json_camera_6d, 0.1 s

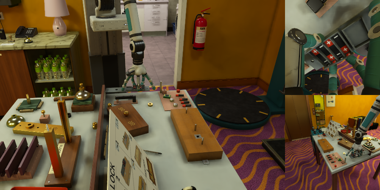R -26 -51 1393, 1 89 46, -4 -46 89, 58, tips 0 -37 146, 93 -30 144, 20 30 146, -20 30 146, -93 -30 144. Base. Camera 662, -1 -88 -47
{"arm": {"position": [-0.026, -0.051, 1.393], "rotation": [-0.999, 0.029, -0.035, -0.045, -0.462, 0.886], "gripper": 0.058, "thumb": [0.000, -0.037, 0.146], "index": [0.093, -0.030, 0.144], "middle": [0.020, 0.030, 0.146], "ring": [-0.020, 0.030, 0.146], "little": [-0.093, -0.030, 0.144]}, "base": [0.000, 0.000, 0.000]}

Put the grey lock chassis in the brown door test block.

{"arm": {"position": [-0.026, -0.061, 1.388], "rotation": [-0.999, 0.028, -0.036, -0.045, -0.462, 0.886], "gripper": 0.043, "thumb": [0.000, -0.003, 0.127], "index": [0.091, -0.030, 0.144], "middle": [0.004, 0.001, 0.131], "ring": [-0.005, 0.001, 0.131], "little": [-0.091, -0.030, 0.144]}, "base": [0.000, 0.000, 0.000]}
